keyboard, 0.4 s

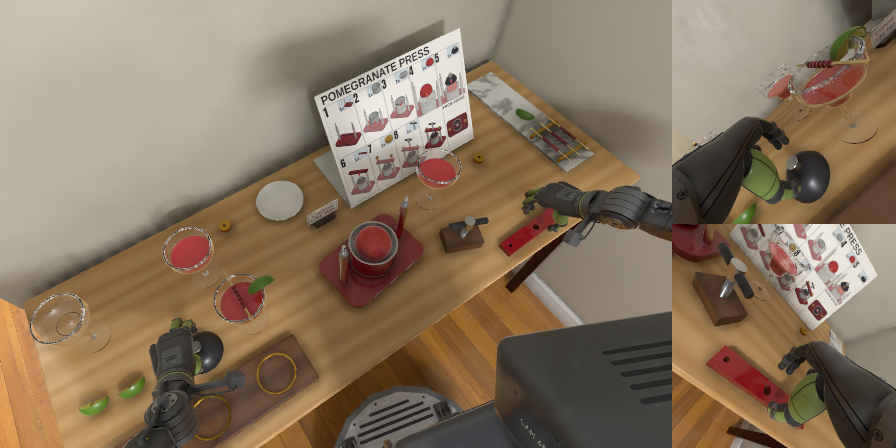R 470 860 507, 10 99 10, -60 -2 80, 50, tips 15 15 124, 24 79 126, 6 79 125, -10 40 66, -21 39 60. L -306 848 203, -10 97 24, 36 26 -89, 54, tips 15 -12 124, 24 -81 125, 7 -81 125, -10 -40 66, -21 -39 59. Base. Camera 915, -2 87 50, 100 2 0

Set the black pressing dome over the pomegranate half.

L> f18 x1
